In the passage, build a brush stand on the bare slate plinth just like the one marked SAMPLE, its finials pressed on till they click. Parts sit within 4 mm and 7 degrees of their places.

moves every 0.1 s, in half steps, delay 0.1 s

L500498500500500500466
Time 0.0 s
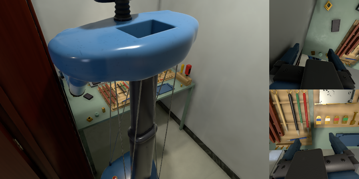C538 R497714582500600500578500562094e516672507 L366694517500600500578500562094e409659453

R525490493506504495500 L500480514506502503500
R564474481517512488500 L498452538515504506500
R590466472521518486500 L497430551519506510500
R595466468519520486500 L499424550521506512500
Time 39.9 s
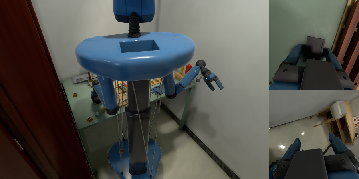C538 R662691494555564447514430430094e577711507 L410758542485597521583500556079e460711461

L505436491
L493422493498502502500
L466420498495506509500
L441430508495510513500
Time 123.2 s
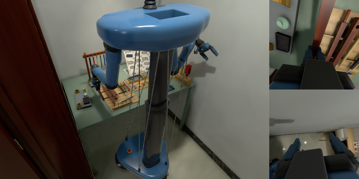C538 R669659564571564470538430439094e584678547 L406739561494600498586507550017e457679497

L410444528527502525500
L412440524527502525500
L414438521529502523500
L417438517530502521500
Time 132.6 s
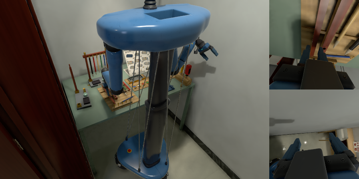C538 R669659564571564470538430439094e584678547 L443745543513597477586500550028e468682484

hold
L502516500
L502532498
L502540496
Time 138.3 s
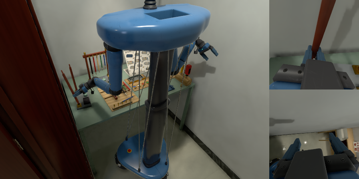C538 R669659564571564470538430439094e584678547 L366726518417542462466517592017e467682483

L506516499
L510516497
L510516495
L508514495
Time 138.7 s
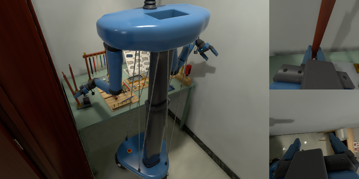C538 R669659564571564470538430439094e584678547 L368730518417542462466517592017e467682483

L508512497500500502500
L504510500502500504500
L500510500503500506500
L498510500503500506500
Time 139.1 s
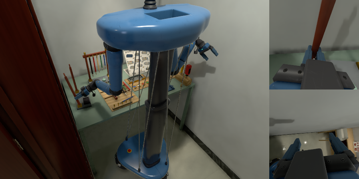C538 R669659564571564470538430439094e584678547 L369733517417540462466515593017e467682483

L494504503
L490504505
L489504505
L490502503500500502500
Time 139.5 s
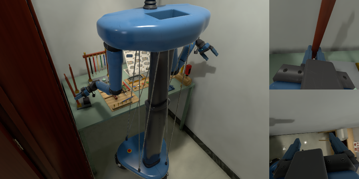C538 R669659564570564470538430439094e584678547 L368734518416539462465514593017e466681484

L500502500505500510500
L511502495510500519500
L519504492513502525500
L521506492511502523500
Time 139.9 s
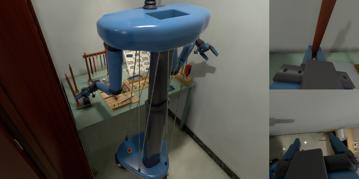C538 R669659564571564470538430439094e584678547 L369734517412532464464507593017e468682482

L515508494507500513500
L506510497
L502514500
L502514500
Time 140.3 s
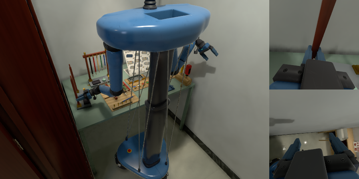C538 R669659564571564470538430439094e584678547 L371736516410525466464500593017e468682482

hold
L502502500
L502502500500500498500
hold
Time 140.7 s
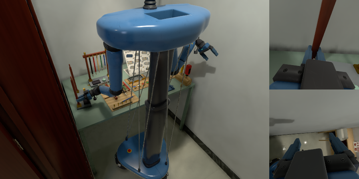C538 R669659564571564470538430439094e584678547 L371737516410525466464500593017e467682483

L502502500500500498521
hold
hold
hold
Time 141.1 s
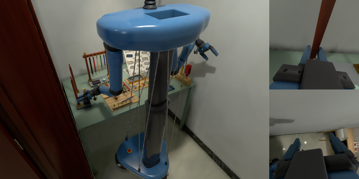C538 R669659564571564470538430439094e584678547 L372738516410526466464500593033e467682483

L502500500
L510496503
L521492508
L534490512
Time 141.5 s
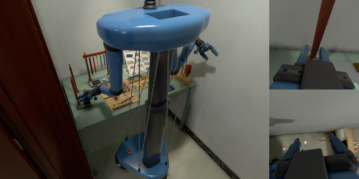C538 R669659564571564470538430439094e584678547 L374737517410526466464500593038e468682482

L544488517500502500500
L555488528498512496500
L564488535495524490500
L562490535495532489500
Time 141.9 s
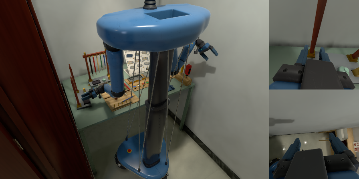C538 R669659564571564470538430439094e584678547 L384735522408528471471502596038e471682478

L556490534495534489500
L550490533496534486500
L548490533496534484500
L548488531496534484500
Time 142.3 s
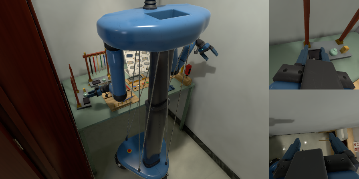C538 R669659564571564470538430439094e584678547 L398732530408538496499507600038e476680462

L548486531496532484500
L546488531498532484500
L546488531498534482500
L548488533496534482500
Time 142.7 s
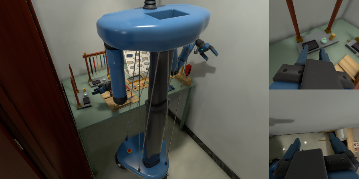C538 R669659564571564470538430439094e584678547 L409730537415550518525508597038e478678452

L548490533496532484500
L548494533496532484500
L548498535496532484500
L550500535496532484500
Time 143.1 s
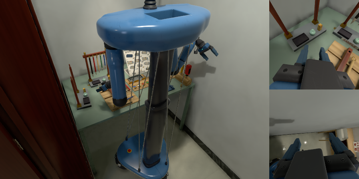C538 R669659564571564470538430439094e584678547 L418728543426559533546507589038e477676448

L552502537496534486500
L554506536497534488500
L556510536497534488500
L558516538497536490500
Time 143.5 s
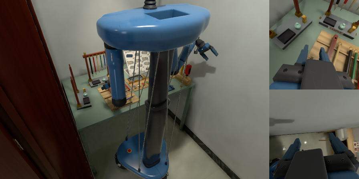C538 R669659564571564470538430439094e584678547 L432729552445567550570504572038e476676446

L559524540497536490500
L553542543499532492500
L543556544499526494500
L522548532500516496500
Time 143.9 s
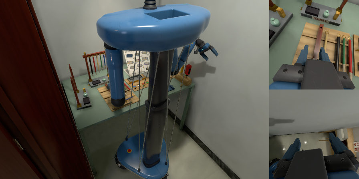C538 R669659564571564470538430439094e584678547 L443738562462571560585501553038e474677450

L504530514
L498514502
hold
hold
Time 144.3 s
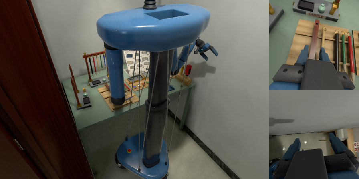C538 R669659564571564470538430439094e584678547 L444742564464571561586500551038e474678452

hold
L495514507
L491530513500502500500
L492536515
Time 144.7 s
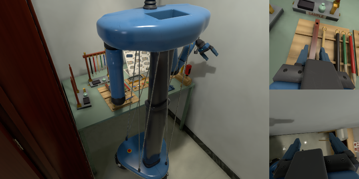C538 R669659564571564470538430439094e584678547 L443745565465571561586500551038e474678454

L491538513
L493532511
L495524509
L498514504
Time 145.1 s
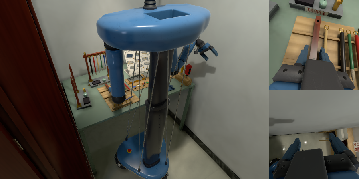C538 R669659564571564470538430439094e584678547 L441753568465571561586500550038e474680459

L500504500
hold
hold
L500500500500500500462
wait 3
